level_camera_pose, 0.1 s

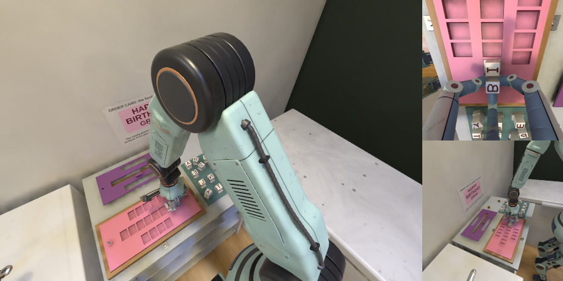R -143 674 305, -2 100 -1, -8 0 100, 22, tips 0 -20 146, 18 10 146, -15 9 144. Base. Camera 1544, 0 73 68, 100 0 0
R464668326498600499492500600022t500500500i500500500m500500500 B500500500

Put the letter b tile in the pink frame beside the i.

R464670326498600500492500600008t500509496i491491495m504497498
